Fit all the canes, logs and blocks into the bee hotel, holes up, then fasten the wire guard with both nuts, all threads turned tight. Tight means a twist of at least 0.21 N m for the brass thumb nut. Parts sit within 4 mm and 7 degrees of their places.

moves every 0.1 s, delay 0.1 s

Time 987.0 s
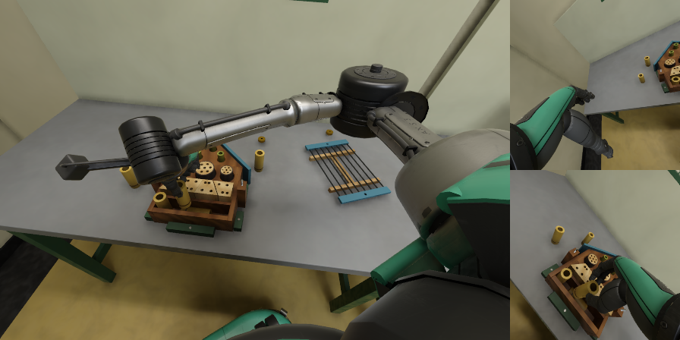C548 R461589321501600501476500597023t515529624i524567625m506567625r490542558l479541553e546539330 L384525275500600500531500405096t515512623i521394624m504394625r487393622l472396602e381525182 E472543

hold
Rm500496498
hold
hold
R500501500
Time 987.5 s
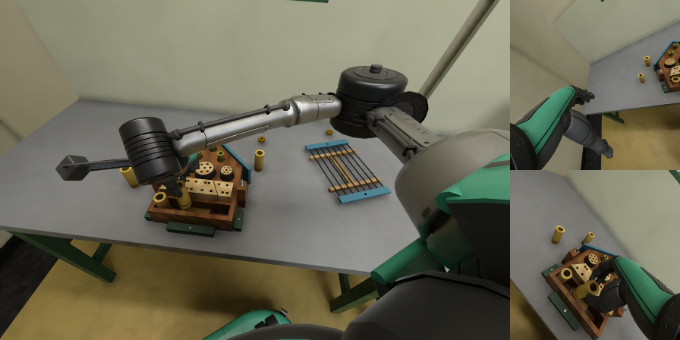C548 R461589321501600500476500597023t515529624i524567625m506566625r490543557l478541552e546539330 L384525275500600500531500405096t515512623i521394624m504394625r487393622l472396602e381525182 E472543

R501503500501500499500
R501506500
R500508500
R500508500
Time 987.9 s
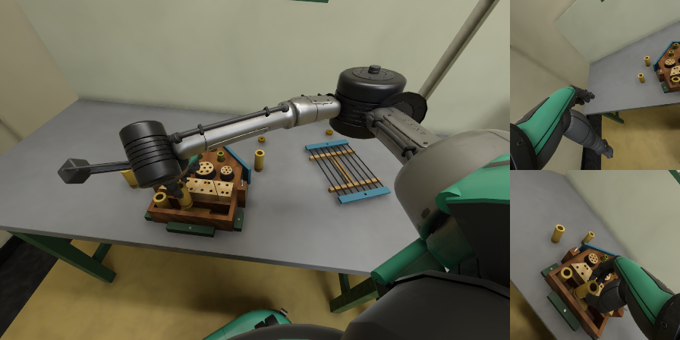C548 R462591321502600501476499597023t515529624i524567625m506566625r490543557l478541552e545540330 L384525275500600500531500405096t515512623i521394624m504394625r487393622l472396602e381525182 E472543

R500506500e500499500
R500504500
R500501500
hold
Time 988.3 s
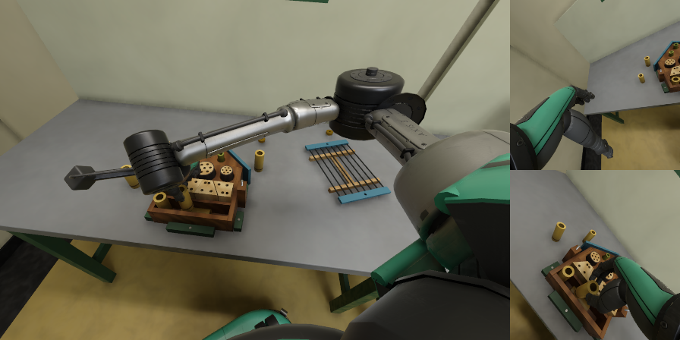C548 R461593321502600501476499597023t515529624i524567625m506566625r490543557l478541552e545540330 L384525275500600500531500405096t515512623i521394624m504394625r487393622l472396602e381525182 E472543

hold
hold
R500504500
R500509500
R500514500
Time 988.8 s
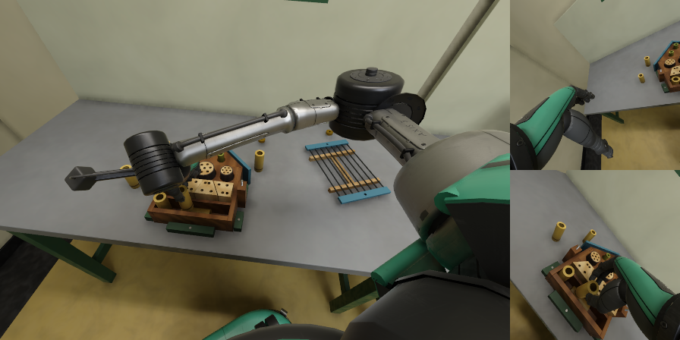C548 R461594321502600501476499597023t515529624i524567625m506566625r490543557l478541552e545541330 L384525275500600500531500405096t515512623i521394624m504394625r487393622l472396602e381525182 E472543

R500515500
R500512499
Rt501510498i499494499r499501499l500501499
R500502500
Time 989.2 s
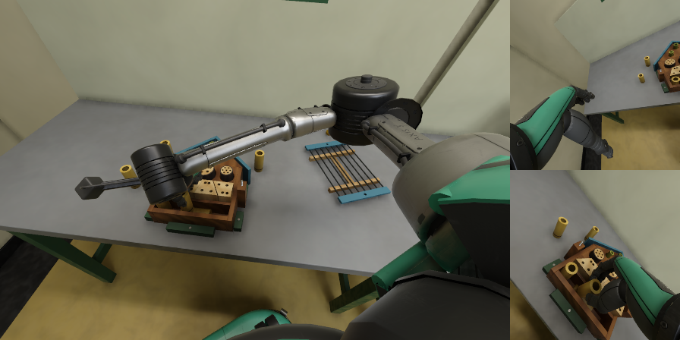C548 R461599321502600501476499597023t515529624i524567625m506566624r490543557l478541552e545543329 L384525275500600500531500405096t515512623i521394624m504394625r487393622l472396602e381525182 E472543

Rm500497500
hold
Rt501509498i499495499
R500501499t501507498i499496499m500498499
R500496499t501506498i500497499r500499501l501499501
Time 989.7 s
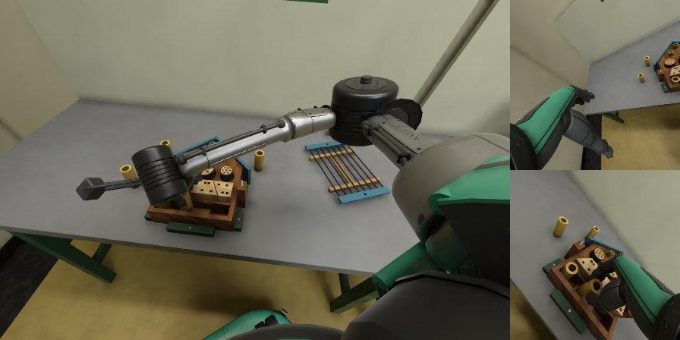C548 R461599321502600502476499597023t515529624i524567626m506566625r490543556l478542551e545543329 L384525275500600500531500405096t515512623i521394624m504394625r487393622l472396602e381525182 E472543

R500490499t501505499m500499500r500499502l501499502
R500482500t501506499i500496499m500498500l501499502
R500478500t501509498i499494499m500496499
R500481500r500500499l500500499
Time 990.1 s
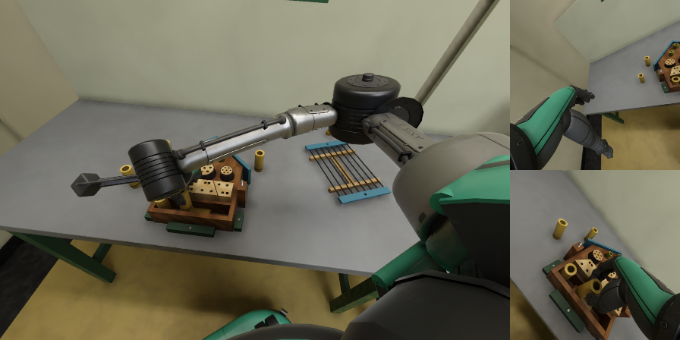C548 R461596321502600501476499597024t515528624i524567626m506567625r490542558l478541552e545542329 L384525275500600500531500405096t515512623i521394624m504394625r487393622l472396602e381525182 E472543

R500488500e500492501
R500494500t501508498i499496499m500497499r500501499
R500497500t501507498m500498499
Rt501506499r500500501l501500501
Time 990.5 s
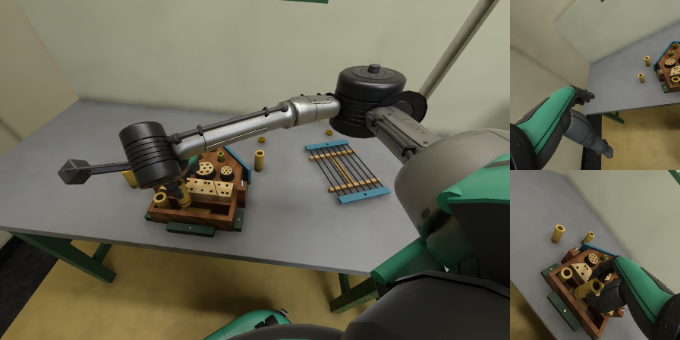C548 R461590321502600501476499597023t515529624i524567626m506566625r490542557l478541552e545539330 L384525275500600500531500405096t515512623i521394624m504394625r487393622l472396602e381525182 E472543

R500499500t501505499
Rt501506499
hold
hold
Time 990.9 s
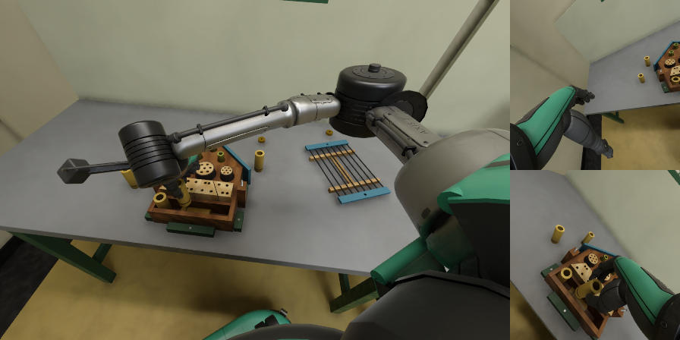C548 R461590321502600501476499597024t515528624i524567626m506566625r490542558l479541552e545539330 L384525275500600500531500405096t515512623i521394624m504394625r487393622l472396602e381525182 E472543

R500491500
R498482500
R487470501
R472465501
R453472502e457485495
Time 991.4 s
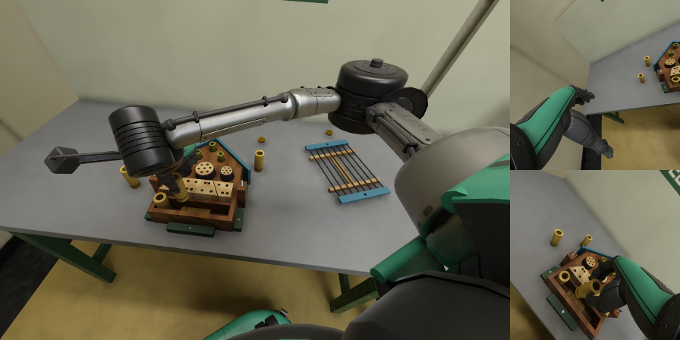C548 R459584321502600501476499597024t515528624i524567626m506566625r490542558l479541552e543537330 L384525275500600500531500405096t515512623i521394624m504394625r487393622l472396602e381525182 E472543

R439485504500500501500e448489490
R432495505e443494484
R431501505500500501500e443499478
R434510504e445503473
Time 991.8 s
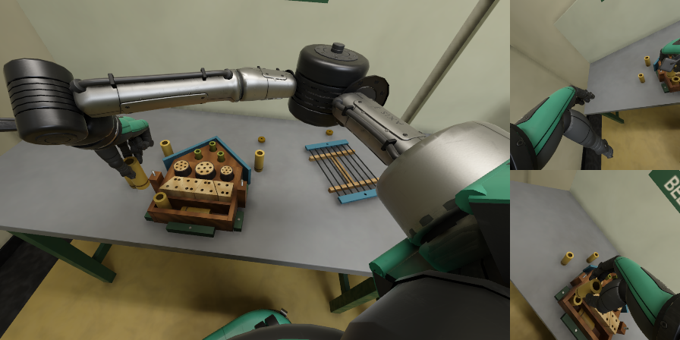C548 R437576323502600501476500597023t515528624i524567626m506566625r490542558l479541552e523532326 L384525275500600500531500405096t515512623i521394624m504394625r487393622l472396602e381525182 E472543

R441522503500500502500e453508472
R462541502m500499500r500499501l500499501e469519479
R483555502e487525489
R497556502
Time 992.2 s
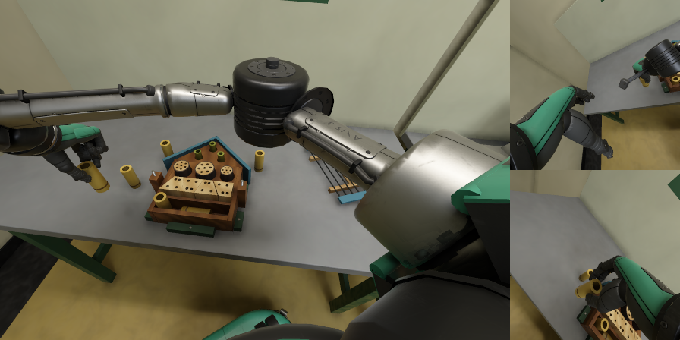C547 R414584324502600500476500597024t515528624i524567626m506566625r490542558l479541553e504535315 L384525275500600500531500405096t515512623i521394624m504394625r487393622l472396602e381525183 E472543

R501547501
R501531500e502522496
R500517500e502518497
R500508500t500505499i499497499r500500501
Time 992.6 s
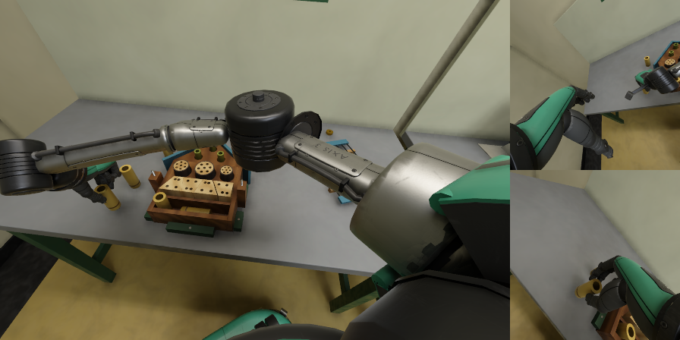C548 R413603324501600500476500597024t515528624i524567626m506567625r490541559l478540553e503545313 L384525275500600500531500405096t515512623i521394624m504394625r487393622l472396602e381525182 E472543

R501504500l501500501
R501502500
Rt501506498i500496499m500498499
R500500500t501507498i500495499r500500499l500501499
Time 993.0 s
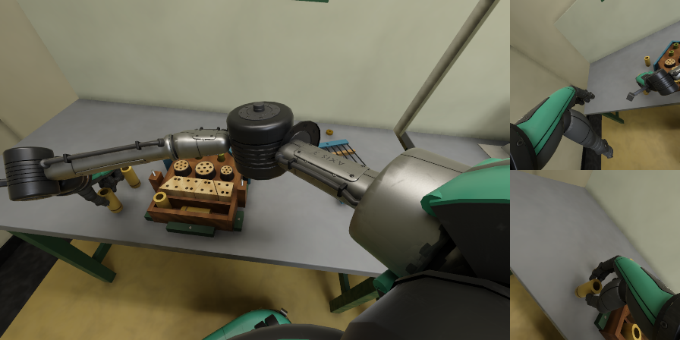C548 R413605324500600501476499597024t515528624i523568625m506567625r490541560l479540554e504547313 L384525275500600500531500405096t515512623i521394624m504394625r487393622l472396602e381525182 E472543

Rm500497499r500501498
Rt501509498i499494499m500496499l500501498
Rt501511498r500501498
R500500500r500501498l500501498
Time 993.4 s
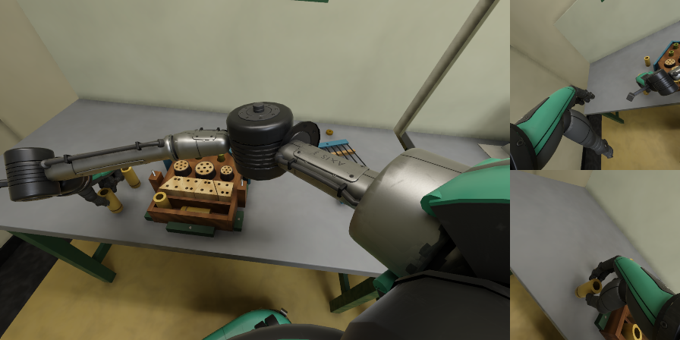C548 R413605324500600501476499597023t515529624i524567626m506566625r490542558l478541553e504547313 L384525275500600500531500405096t515512623i521394624m504394625r487393622l472396602e381525182 E472543

R500503500501500499500t501510498
R500505500t501507498i499495499m500497499
R500506500501500499500t501505499i499496499m500498500
R500505500t501504499i499497499m500499500r500499501l501499502
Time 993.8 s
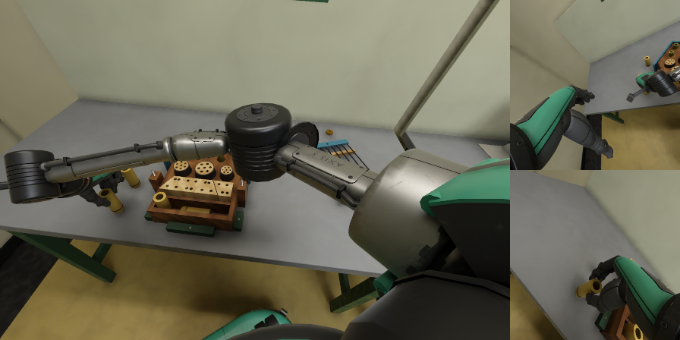C548 R413607324501600502476499597023t515529624i524568626m506566625r490543557l478542551e503548312 L384525275500600500531500405096t515512623i521394624m504394625r487393622l472396602e381525182 E472543

R500503500t500503499r500499503
R500502500t500503499r500499503l501499503
Rr500499503l500499503
Rt500506499i500496499m500498499
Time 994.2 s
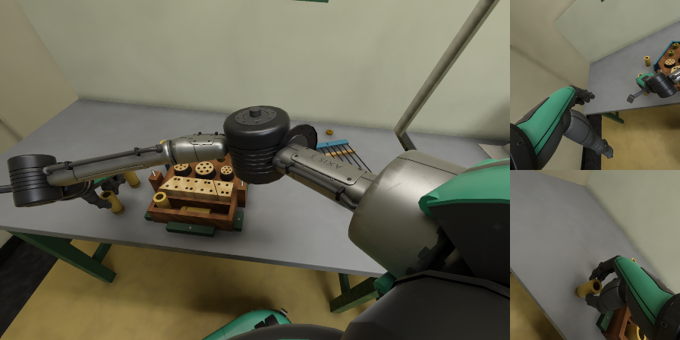C548 R413608324502600502476498597024t515528624i523568625m506567626r490542559l479541553e503549312 L384525275500600500531500405096t515512623i521394624m504394625r487393622l472396602e381525182 E472543

Rt501508498i500495499m500497499r499500500l501500500
Rt501509498r500501498l500501498
Rt501507498i499496499r500500498l500500498
Rt500502500i499499500m500499500r500499500l500499500
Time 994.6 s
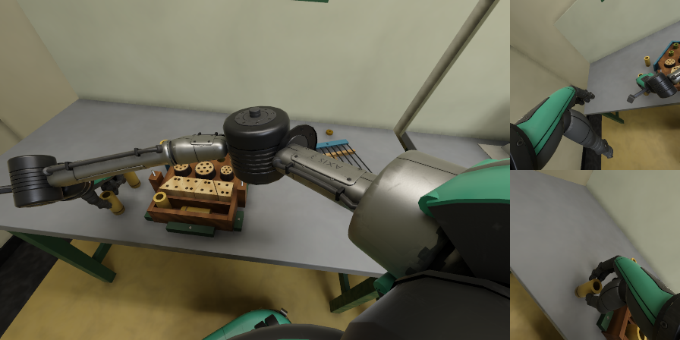C548 R413608324502600502476498597023t515529624i524567625m506566625r490542559l478541554e503549312 L384525275500600500531500405096t515512623i521394624m504394625r487393622l472396602e381525182 E472543

Rt500499500i500501500m500501500r500499502l500500502
Rt500498500i500501500m500502500l500500501
Rt500498500i500502500m500502500l500500501
Rt500497500i500503500m500503500
Rt500494500i500506500m500506500r500500501l500500501
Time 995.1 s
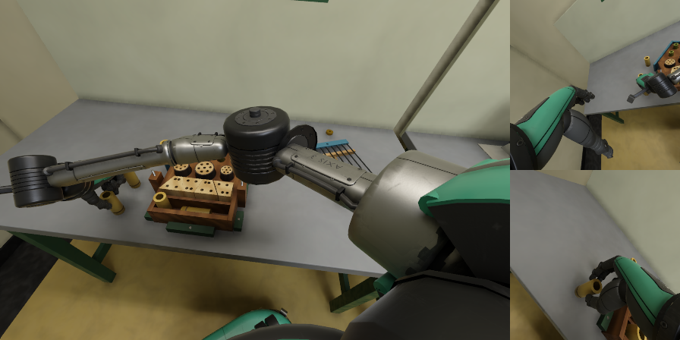C548 R413608324502600502476498597027t515526624i524569626m506568626r490541561l478540555e503549312 L384525275500600500531500405096t515512623i521394624m504394625r487393622l472396602e381525182 E472543

Rt500489500i500510500m500510500r500500502l500500502
Rt500490500m500510500
Rt500493500m500506500r500500502
Rr500500502l501500502
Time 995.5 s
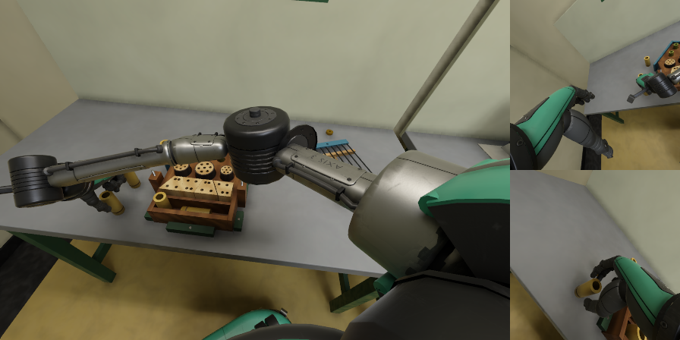C548 R413608324502600502476498597046t515517624i524578626m506578626r490541563l478540557e503549312 L384525275500600500531500405096t515512623i521394624m504394625r487393622l472396602e381525182 E472543

Rr500500502
Rr500500502
Rl500499501
Rr500499501
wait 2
R500492499
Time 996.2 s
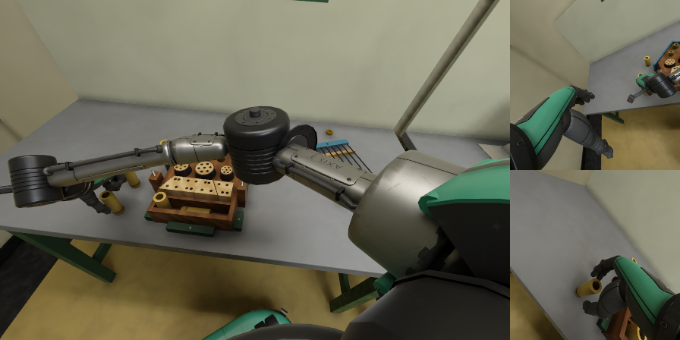C548 R413608324502600502476498597051t515514624i524580626m506580626r490540566l478539559e503549312 L384525275500600500531500405096t515512623i521394624m504394625r487393622l472396602e381525182 E472543

R500482499
R500468499
R500458500
R500456499499500501500e501479505
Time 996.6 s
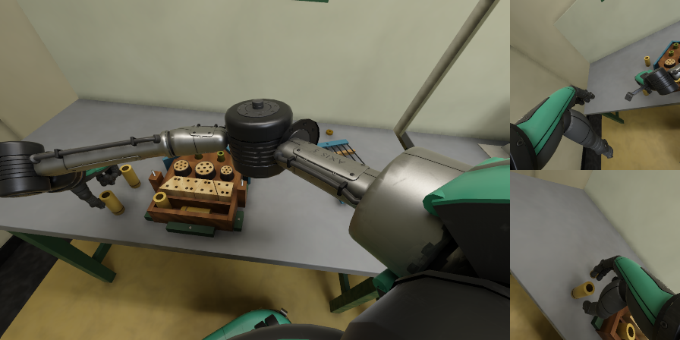C548 R413599324501600502476498597051t515514624i524580626m506580626r490540566l478539559e503546312 L384525275500600500531500405096t515512623i521394624m504394625r487393622l472396602e381525182 E472543

R500462500498500501500e503480505
R500473500
R500483501499500500500
R500492500
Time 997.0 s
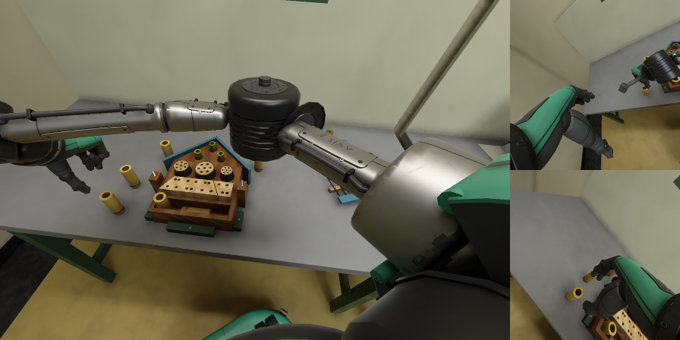C548 R413586324500600500476500597051t515514624i524580626m506580626r490540566l478539559e503539314 L384525275500600500531500405096t515512623i521394624m504394625r487393622l472396602e381525182 E472543

hold
hold
R500506500t500503500i500497500m500497500
R500514501t500504500i500498500
R500524501500500501500t501508499i500496499m500496499r500501498l501500498
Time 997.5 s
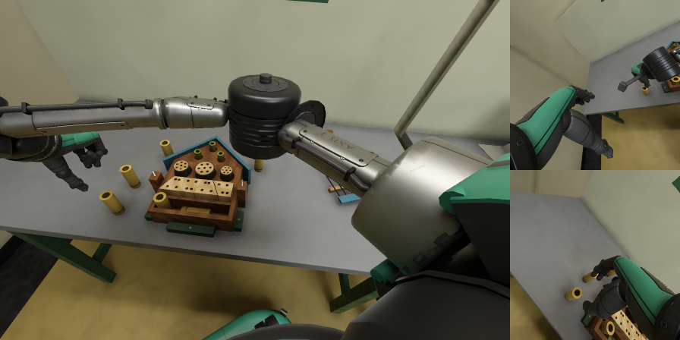C548 R413585324500600500476500597050t515514624i524579626m506579626r490540566l478539559e503539314 L384525275500600500531500405096t515512623i521394624m504394625r487393622l472396602e381525182 E472543

R500528501t500501500i500499500m500499500r500501500l501500500
R500523500t500504500i500497500m500497500
R499513500t500498500i500500501m500500501r500500501
R500506499m500500499
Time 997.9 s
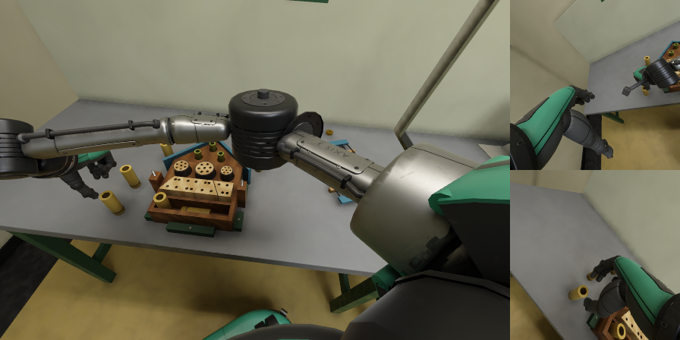C548 R413595324500600500476500597042t515519624i524576625m506576625r490541565l479539559e504544314 L384525275500600500531500405096t515512623i521394624m504394625r487393622l472396602e381525182 E472543

R500503500t500498500i500501500m500501500
R501502500
hold
hold
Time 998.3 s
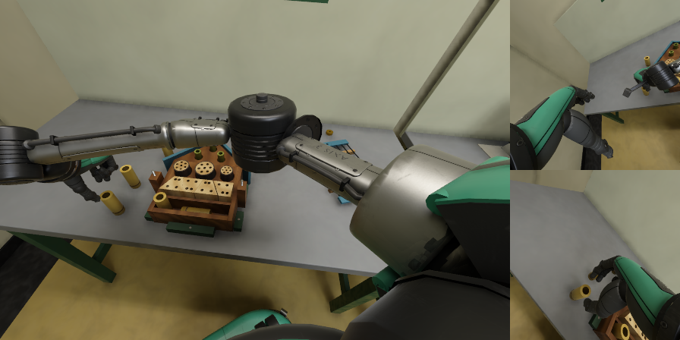C548 R412597324500600500476500597043t515518624i524576626m506576625r490541566l479539559e504544314 L384525275500600500531500405096t515512623i521394624m504394625r487393622l472396602e381525182 E472543

hold
R499505500i500499500m500499500
R499511500t500505500i500497500m500497500
R500516500500500499500t500502500
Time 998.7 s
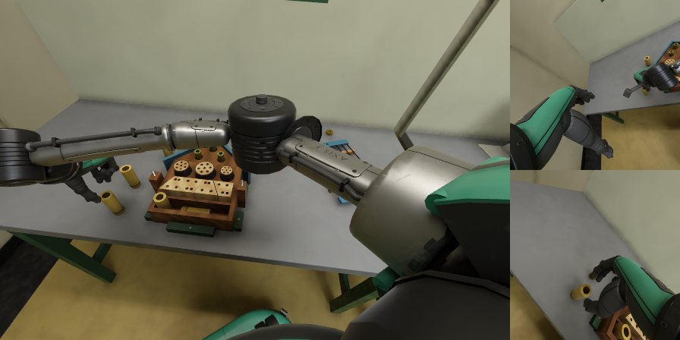C548 R412599324500600500476500597043t515518624i524576626m506576626r490541566l479539559e504545313 L384525275500600500531500405096t515512623i521394624m504394625r487393622l472396602e381525182 E472543

R500517500t500502500
R500514500t500506499i500496499m500496499r500500499l500500499
R500509499t499500500i500499500m500499500r500499500l500500501
R500504500t500504499i500497499m500497499l500501500
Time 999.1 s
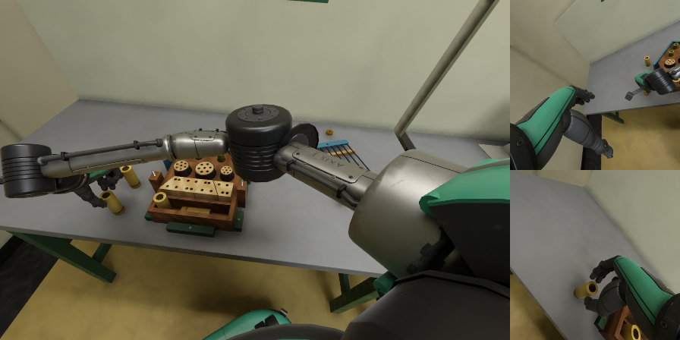C548 R412605324501600500476500597034t515523624i524572625m506572625r490540565l479539559e503548312 L384525275500600500531500405096t515512623i521394624m504394625r487393622l472396602e381525182 E472543

Rt500499500i500499500m500499500r500500501l500500501
Rt500502500m500498500
Rt500507499i499497500m500497499r500500498l500500498
Rt500502501i500497501m500496501r499500500l501500500
Rt500502501i500496501m500496501l500500501
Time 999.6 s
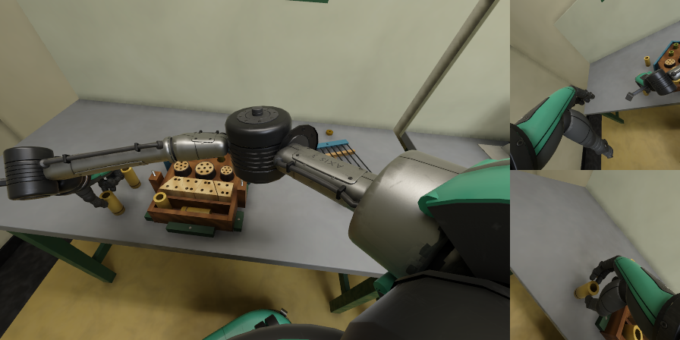C548 R412606324500600500476500597029t515525623i524570625m506569625r490540566l479539559e503548312 L384525275500600500531500405096t515512623i521394624m504394625r487393622l472396602e381525182 E472543

Rt500498501i500501500m500501500r500500501l500500501
Rt500504499i500499499m500500499r500500499l500500499
Rt501508498i500498499m500498498r500500497l501500497
Rt501511498i500494499m500494499
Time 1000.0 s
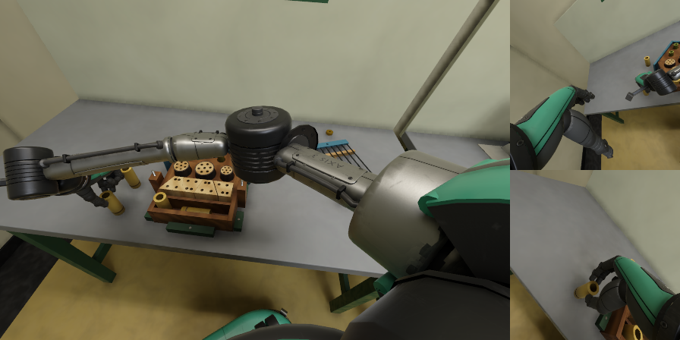C548 R412605324500600500476500597027t515526624i523568625m506568625r490540566l479539559e503548312 L384525275500600500531500405096t515512623i521394624m504394625r487393622l472396602e381525182 E472543

Ri499494499m500494499r500500497l501500497
Ri499493499r500500497
Rl500500498
Ri499495499m500496499r500500497l500500498
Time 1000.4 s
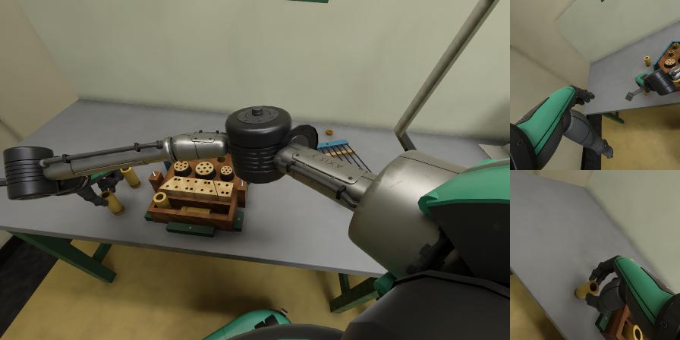C548 R412605324500600500476500597023t515528624i524567625m506566625r490540562l479539556e503548312 L384525275500600500531500405096t515512623i521394624m504394625r487393622l472396602e381525182 E472543

Rt501508498i499496499m500497499l500501498
Rt500506498i499497499m500498499r500501497l500501498
Ri500497499l500501498
Rt500505499r500501499l500501499
R500499500t501508498i500496499m500497499r500502499
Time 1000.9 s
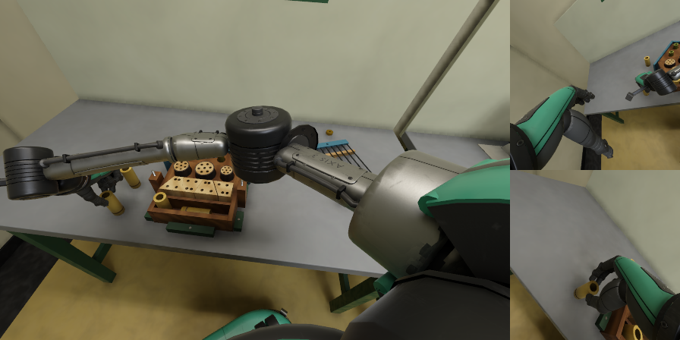C548 R412605324500600500476500597024t515528624i524567625m506566625r490540558l478540553e503548312 L384525275500600500531500405096t515512623i521394624m504394625r487393622l472396602e381525182 E472543

R500494500t501510498i499495499m500496499l500501499e500494502
R500485500t501511498e501490503
R500470500t501511497i499494498m500495498r499501499e501485504
R501456499e502481505
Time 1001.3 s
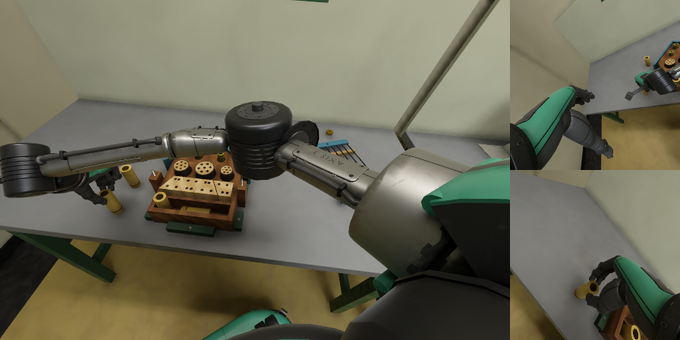C548 R412603324500600500476500597023t515529624i524567625m506566625r490542557l478542552e503546312 L384525275500600500531500405096t515512623i521394624m504394625r487393622l472396602e381525182 E472543

R505444499t501509498i499494499r500501499e504474508
R512441499e511465512
R531453498t501511498i499494499m500495499e526470520
R552471497t501511497e544483527
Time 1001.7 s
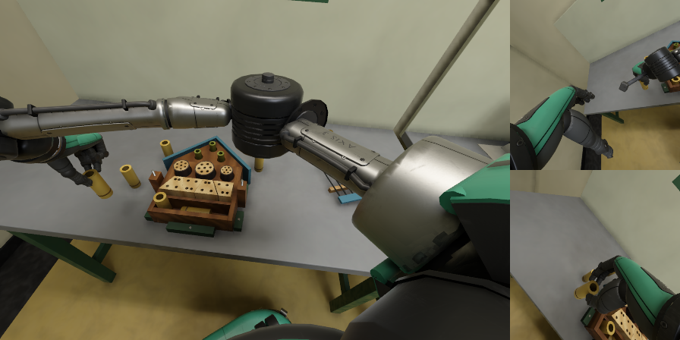C548 R414583324500600500476500597023t515528624i524566625m506566625r490543556l478542551e505536316 L384525275500600500531500405096t515512623i521394624m504394625r487393622l472396602e381525182 E472543

R565488496t501509498i499495499m500496499e555496528
R569496496t501507498i499496499m500497499e558501524
R567502495t501506499m500498499e559504519
R564506495t501505499i500497499r500499501l501500501e556505513
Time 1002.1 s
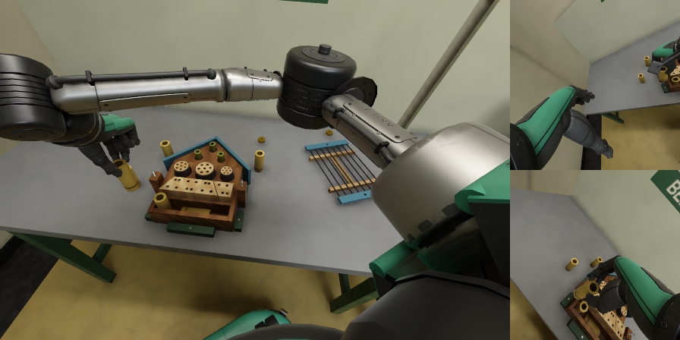C548 R437575323499600501476499597023t515528624i524567626m506566625r490543556l478542551e525532326 L384525275500600500531500405096t515512623i521394624m504394625r487393622l472396602e381525182 E472543

R553511496t501504499r500499502l501499501
R540515497l501499502
R523516498t500506499
R510513499t500508498i499496499
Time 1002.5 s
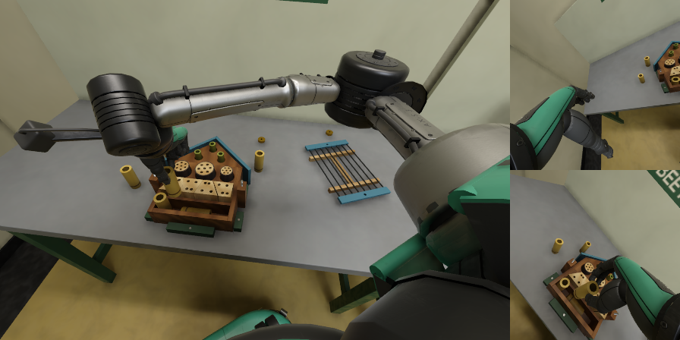C547 R459579321500600500476500597024t515527624i524566625m506566625r490542558l479541553e544535330 L384525275500600500531500405096t515512623i521394624m504394625r487393622l472396602e381525182 E472543

R502508500t501509498m500497499r500500499l500500499
R501504500l500501499
R501502500t501508498r500501498
Rl500501499
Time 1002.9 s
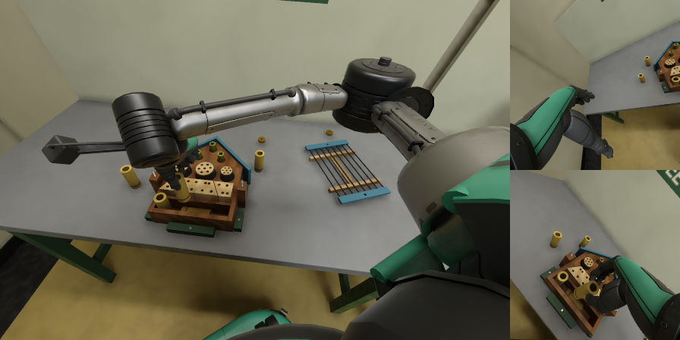C548 R462582321500600500476500597023t515528624i524567625m506566625r490542558l479541552e547537330 L384525275500600500531500405096t515512623i521394624m504394625r487393622l472396602e381525182 E472543

hold
hold
hold
R501502500501499501500
R501505500
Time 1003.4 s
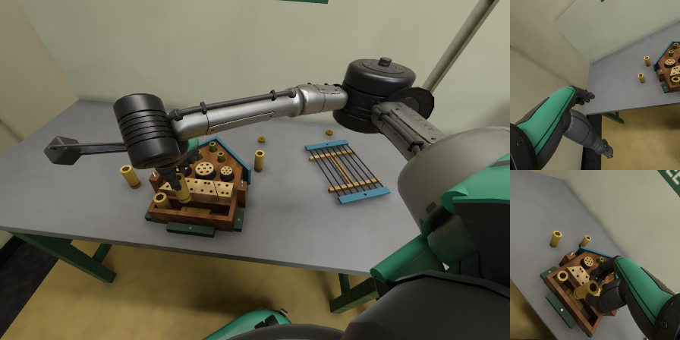C548 R462583321500600500476500597023t515528624i524567625m506566625r490543557l478542551e547537330 L384525275500600500531500405096t515512623i521394624m504394625r487393622l472396602e381525182 E472543

R502509500
R501511500
R499512500
R497511500
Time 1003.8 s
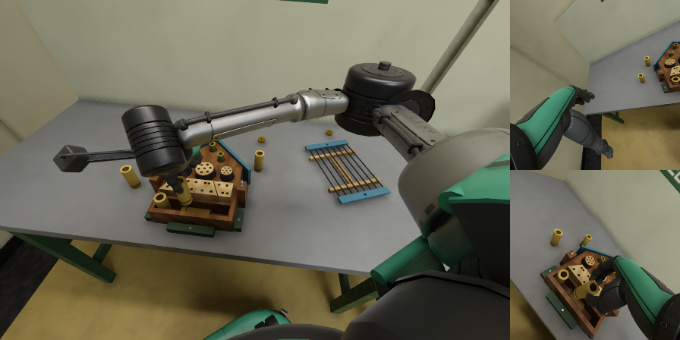C548 R462586321500600501475499597023t515528624i524567625m506566625r490543557l478542551e548538330 L384525275500600500531500405096t515512623i521394624m504394625r487393622l472396602e381525182 E472543

R497508500
R498504500
R499501500
hold
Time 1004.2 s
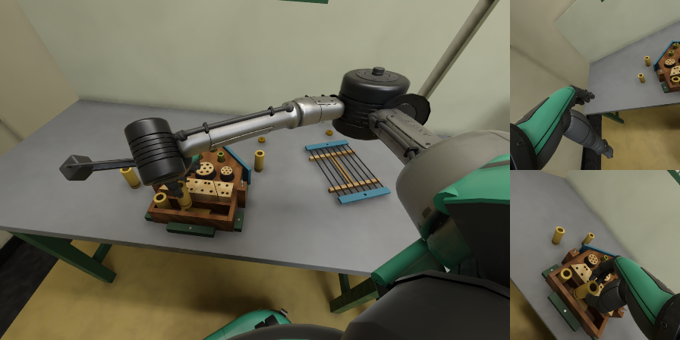C548 R462589321500600501475499597023t515528624i524567625m506566625r490543557l478542551e547540330 L384525275500600500531500405096t515512623i521394624m504394625r487393622l472396602e381525182 E472543

R500500500
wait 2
R500501501500500501500
R500503501
R501505500
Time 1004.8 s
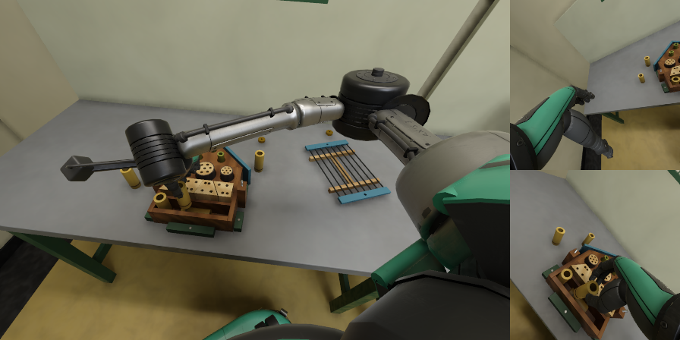C548 R461590321499600501475499597023t515528624i524567625m506566625r490543557l478542551e547540330 L384525275500600500531500405096t515512623i521394624m504394625r487393622l472396602e381525182 E472543

R501507500
R500508500e500500500
R500508500
hold
